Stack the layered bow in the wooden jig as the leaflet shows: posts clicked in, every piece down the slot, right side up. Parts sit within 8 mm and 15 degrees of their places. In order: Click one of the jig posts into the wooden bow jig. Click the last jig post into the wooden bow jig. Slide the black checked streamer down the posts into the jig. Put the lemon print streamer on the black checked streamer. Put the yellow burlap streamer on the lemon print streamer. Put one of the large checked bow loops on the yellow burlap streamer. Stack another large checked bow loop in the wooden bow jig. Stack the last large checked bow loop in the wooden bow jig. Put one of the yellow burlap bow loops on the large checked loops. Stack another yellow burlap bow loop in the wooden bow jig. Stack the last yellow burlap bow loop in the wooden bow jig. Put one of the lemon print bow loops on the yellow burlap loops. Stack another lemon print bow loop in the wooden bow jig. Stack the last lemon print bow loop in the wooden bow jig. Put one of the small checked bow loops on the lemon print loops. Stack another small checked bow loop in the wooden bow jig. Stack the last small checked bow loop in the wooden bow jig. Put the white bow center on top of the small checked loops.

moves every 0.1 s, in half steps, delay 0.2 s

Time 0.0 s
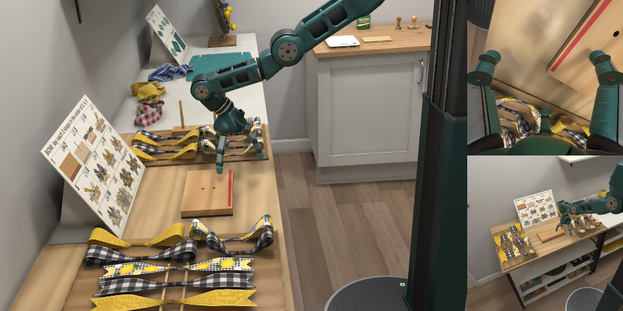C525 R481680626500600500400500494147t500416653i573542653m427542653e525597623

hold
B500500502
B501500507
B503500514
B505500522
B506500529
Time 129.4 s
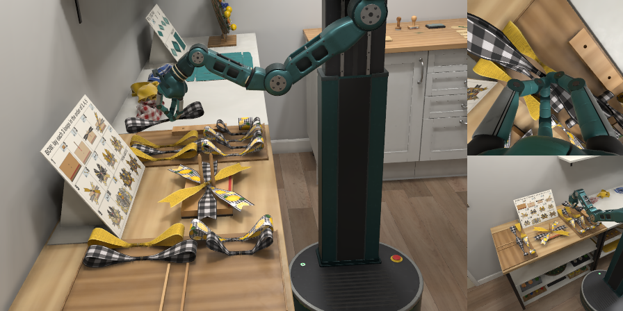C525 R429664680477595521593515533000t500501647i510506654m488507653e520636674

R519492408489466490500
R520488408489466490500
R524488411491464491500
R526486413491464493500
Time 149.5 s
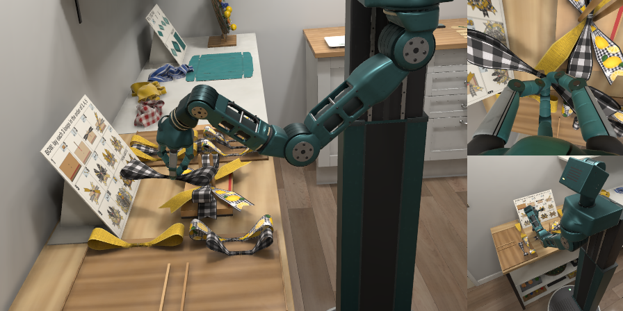C525 R445660570483597515584522450001t500503647i510506654m490506654e525642558

R541486549498522500500
R541486547498522500500
R544488545498522500500
R544488541498522502500
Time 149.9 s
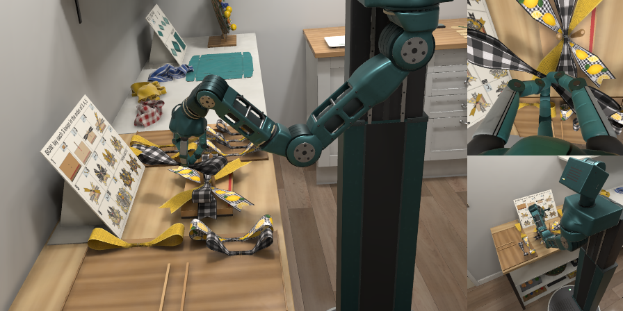C525 R454657581485597516575522437001t500503647i510506654m490506654e527645563

R543488537498522502500
R539490532496520501500
R529494525498514500500
R518496515498508500500
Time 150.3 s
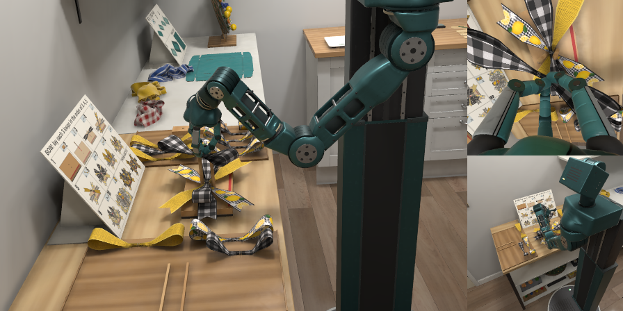C525 R463654589486598516563522426001t500503647i510506654m490506654e530647566

R509498506
hold
hold
hold
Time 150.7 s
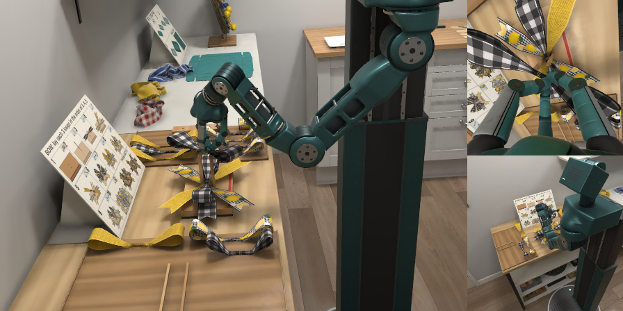C525 R466654592486598515559521422001t500503647i510506654m490506654e531648568

hold
hold
R498500502
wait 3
R500502500502504502500
R500504500503508505500
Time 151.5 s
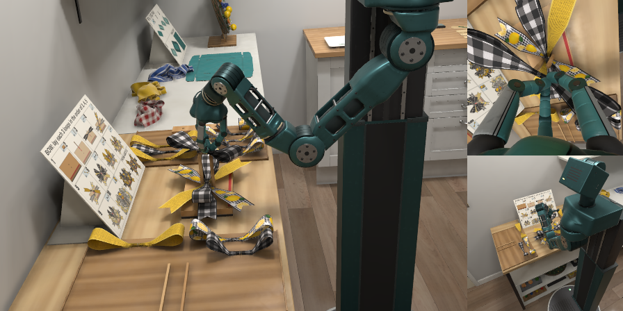C525 R466654592487598516559520422001t500503647i510506654m490506654e530648568

R502508502507510507500
R502510502507512509500
R500514502505510507500
R500518502503508505500
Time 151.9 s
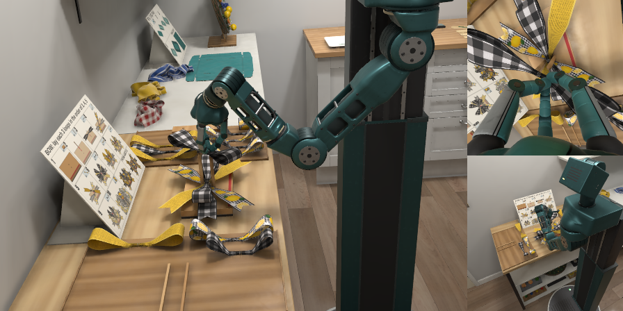C525 R466655593484597520554525420001t500503647i510506654m490506654e532649567

R500530500
R500542500
R500552500
R500558502
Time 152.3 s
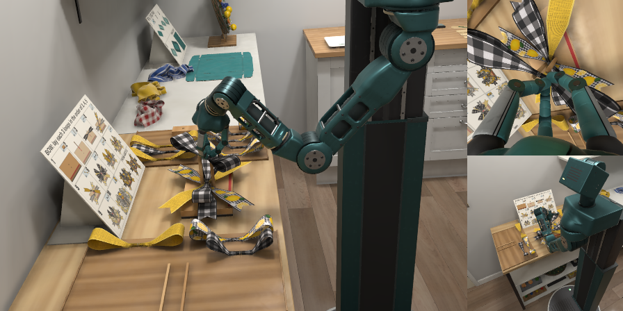C525 R466660593482596522549528418001t500503646i510506654m490506654e535652566

R500554502
R500550502
R502542502
R502532502
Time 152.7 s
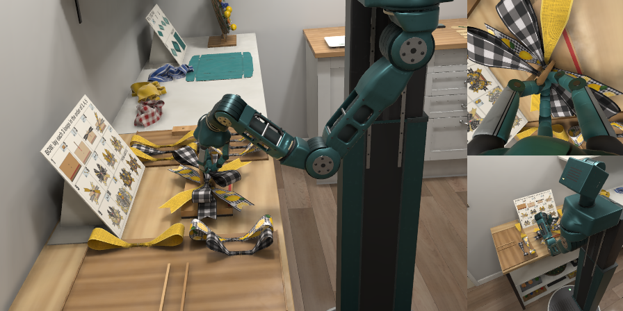C525 R466671592482596522549528418001t500503646i510506654m490506654e540656566

R502522502
R502512502
R502506502
hold
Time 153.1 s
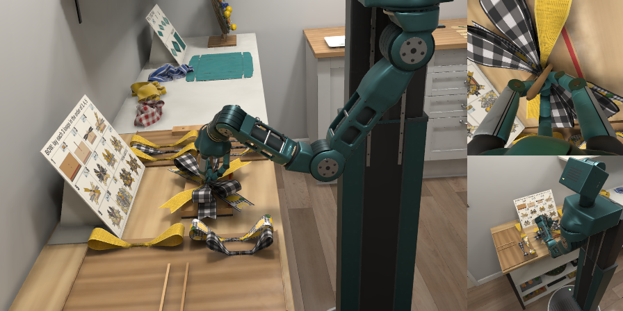C525 R465677592482596522549528418001t500503646i510506654m490506654e543658566

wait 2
Rt500506495i474485480m527484479
Rt500496500i485491489m516491488
Rt500485505i499499497m502499496
Rt500482506i504502499m496502498
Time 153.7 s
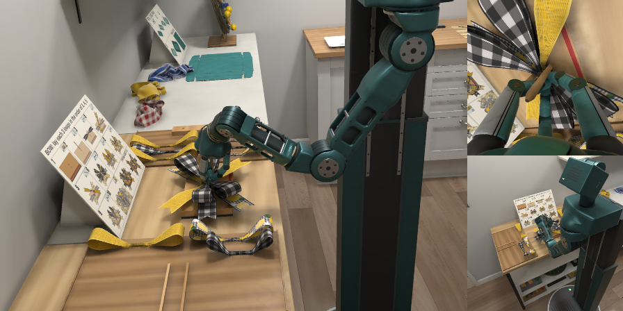C525 R465677592482596522549528418001t500503646i510506654m490506654e543658566

Rt500481507i504503499m496502499
R502498502t500490503i505503500m495503500
Rt500497501m498501500
Rt500501500i501501500
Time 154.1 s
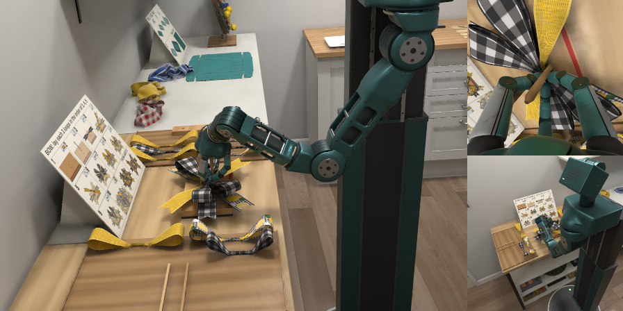C525 R466678593482596522549528418011t500486652i512507652m488507652e543658566

Ri499500500
hold
hold
hold
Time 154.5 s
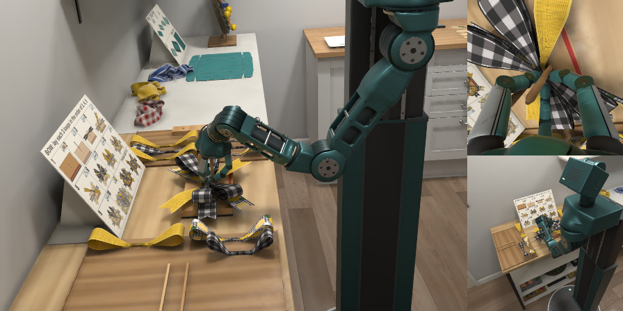C525 R466677593482596522549528418017t500483653i515509652m485508652e543658566

hold
hold
hold
hold
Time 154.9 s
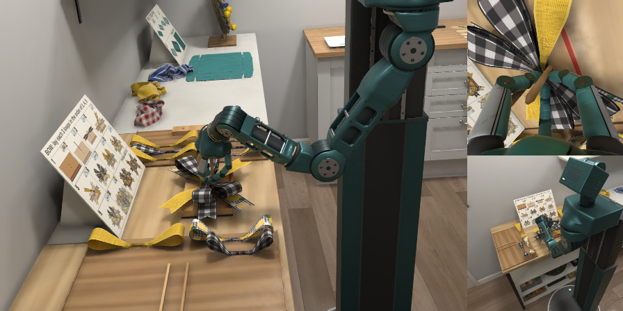C525 R466677593482596522549528418016t500483653i514508652m485508652e543658566

hold
hold
hold
hold
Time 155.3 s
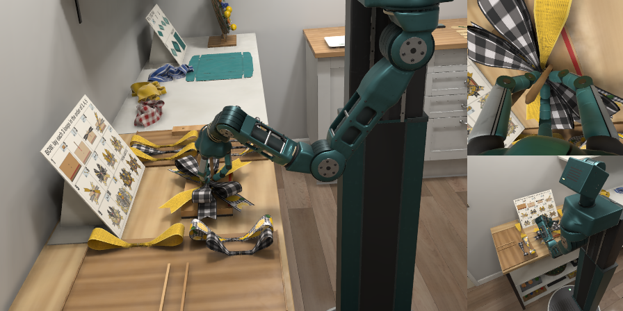C525 R466677593482596522549528418016t500483653i514508652m485508652e543658566

hold
hold
hold
hold
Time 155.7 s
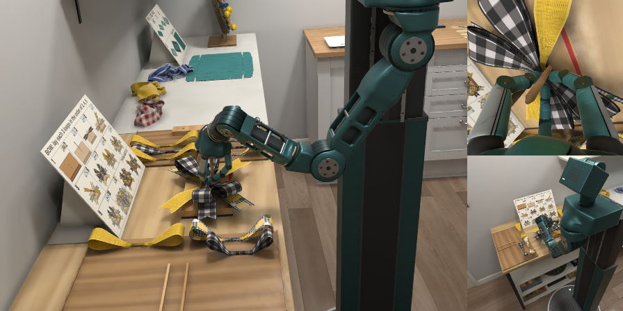C525 R466677593482596522549528418016t500483653i514508652m485508652e543658566

R503488496
R505472493
R506448489
R509430483
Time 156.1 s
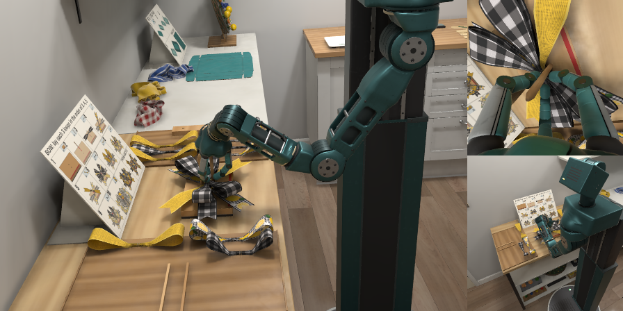C525 R466676592482596522549528418016t500483653i514508652m485508652e543658566

R511420481
R513422484
R508442487
R506464491
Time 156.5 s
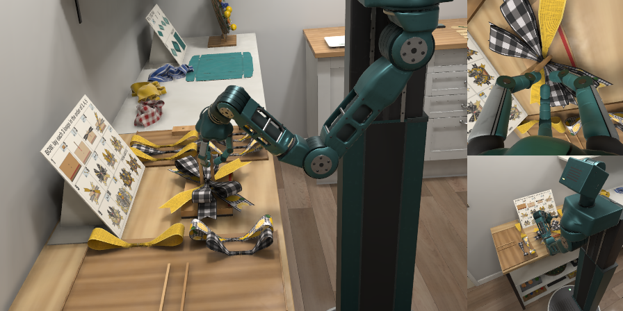C525 R468661589482596522549529418016t500483653i514508652m485508652e538655564

R503484496
hold
R500500500
hold
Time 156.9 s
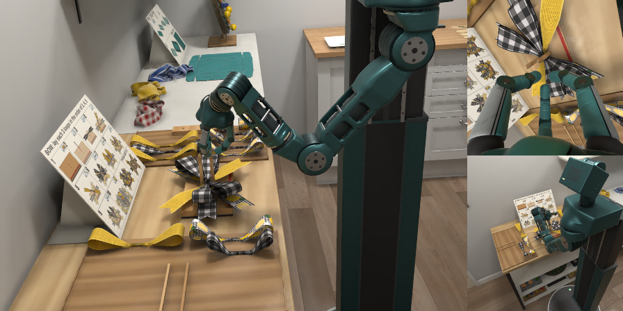C525 R469655587482596522549528418016t500483653i514508652m485508652e534651563

hold
B494500500
B484500500
B471500501
B460500502
B450500502
